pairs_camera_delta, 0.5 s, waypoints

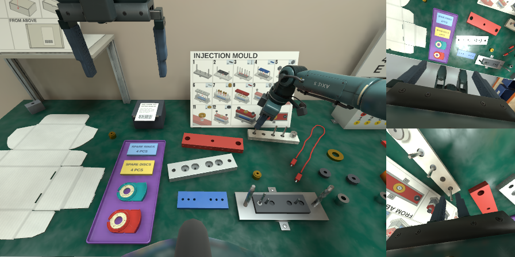R 249 -20 688, -21 63 74, -48 59 -64, 24. L -111 -100 302, 0 73 68, 100 0 0, 110. Base. Head 0 43. Camera 526, 0 -73 -68

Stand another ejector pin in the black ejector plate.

R: position x=+0 y=+10 z=+9 rotation rx=+0.1 ry=+0.0 rz=+0.0 | L: position x=+0 y=+0 z=+0 | base forward=+0 left=+0 turn_left=+0.0
